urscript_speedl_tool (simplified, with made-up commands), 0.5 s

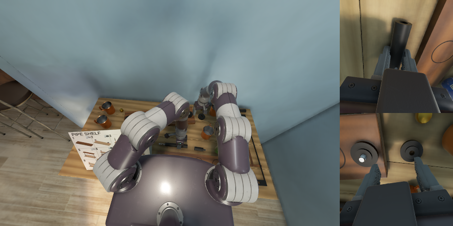R 223 806 525, -1 100 -1, 98 1 21, 69. L 64 867 285, -2 98 -20, -9 -20 -98, 26. Base. Camera 886, 0 84 54, 100 0 0

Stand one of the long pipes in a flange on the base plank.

right: speedl(in_tool([0.000, 0.000, 0.000, 0.00, 0.00, 0.00]), a=5)
right: rq_move(67)
left: speedl(in_tool([-0.002, -0.004, -0.082, 0.00, 0.01, -0.03]), a=5)
left: rq_move(221)
set_base([0.000, 0.000, 0.000])
